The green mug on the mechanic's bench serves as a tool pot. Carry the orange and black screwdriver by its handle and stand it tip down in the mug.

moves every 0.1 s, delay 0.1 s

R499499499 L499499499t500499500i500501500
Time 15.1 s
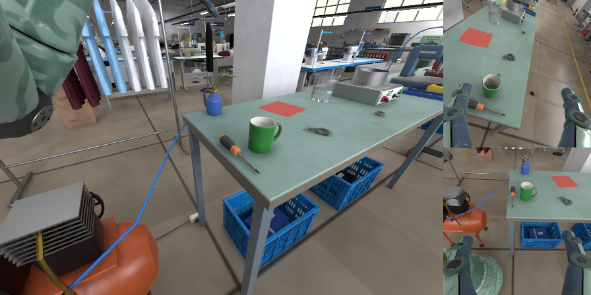C533 R574494261459551576585490552083t500451596i500549597e577504176 L503488341575548546562474427083t500550596i500451597e437514298

L499504502497498501500t500490500i500512500
L499512507493494503500t500488500i500512500
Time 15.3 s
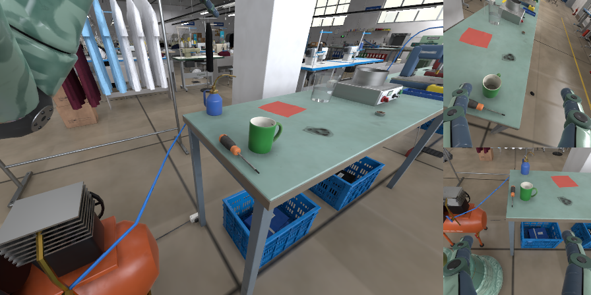C533 R574494261459551576585491552083t500451596i500549597e577504176 L503488341574548546563473427083t500549597i500452597e437514298

L499521512488490505500t500489500i500511500
L499528516484487506500t500495501i500506501
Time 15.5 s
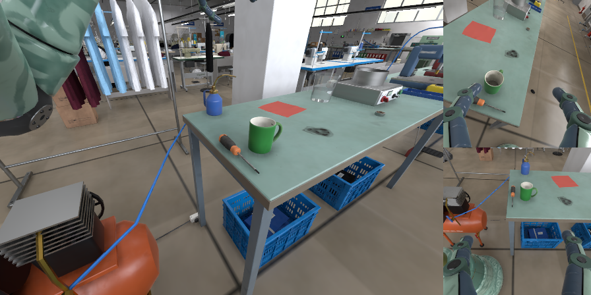C533 R574494261459551576585491552083t500451596i500549597e577504176 L503491343570554547567471432066t500539597i500462597e437514299

L500532517483485506500t500482500i500529497
L500534517483484507500t500502499i500501499
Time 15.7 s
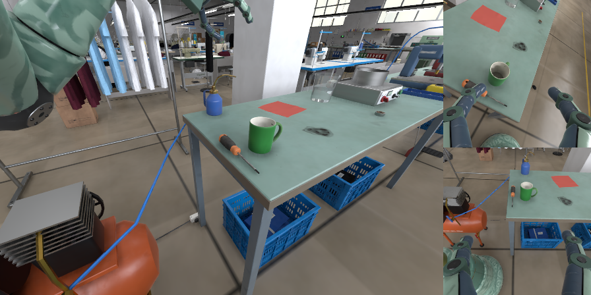C533 R574494261459551576585491552083t500451596i500549597e577504176 L503498347563563546575466444058t500535597i500466598e437513300

L499535516484483507500t500504499
L499535515485482506500t500506499
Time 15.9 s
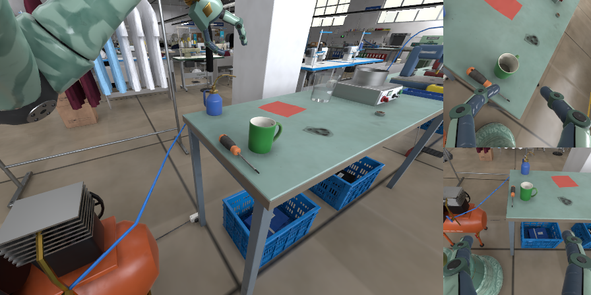C533 R574494261459551576585491552083t500450596i500549597e577504176 L503506351554571545583464458046t500532597i500475597e437512302

L499536514486481506500
L499537514487480506500i500498500e507496511
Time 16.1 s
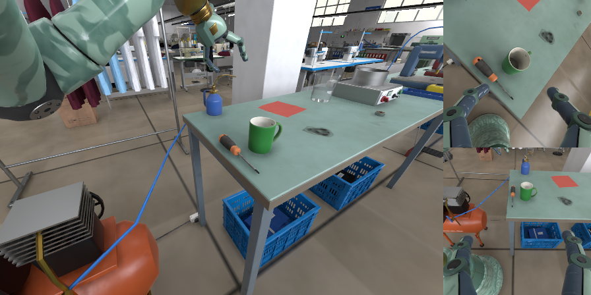C533 R574494261459551576585491552083t500450596i500549597e577504176 L503514354545578543589464474057t500535597i500467597e438511303

L500539514487479505500e508497511
L500539513488479505500
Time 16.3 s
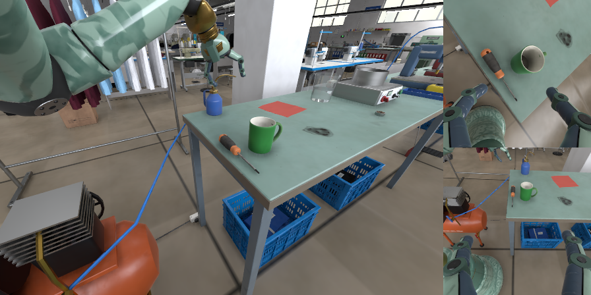C533 R574494261459551576585491552083t500450596i500549597e577504176 L502522358535584541594466491057t500534596i500466597e439511305

L499540512490478505500e520511505
L499542512491478505500e530524498
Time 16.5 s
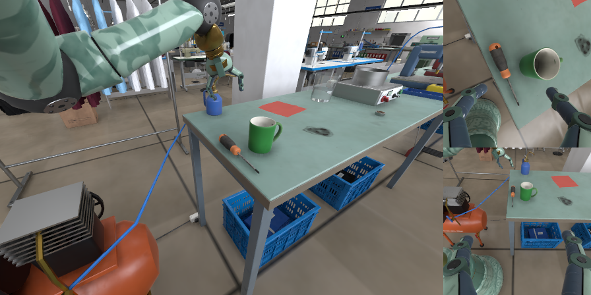C533 R574494261459551576585491552083t500450596i500549597e577504176 L502531361525589539595469509058t500534596i500466597e442510308

L501540510492479504500e536530493
L502537507494481503500e536528491
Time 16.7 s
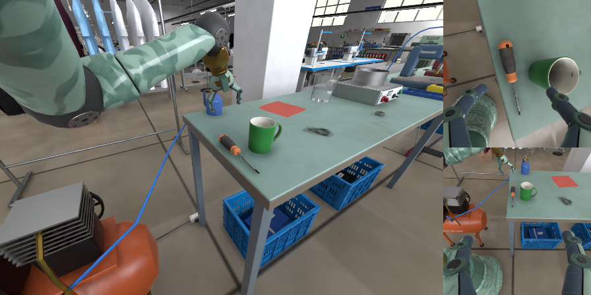C533 R574494261459551576585491552083t500450596i500549597e577504176 L502541363516592536593474526058t500534596i500466597e448516307

L501531505496484501500e531522490
L500524504497488500500e525516490
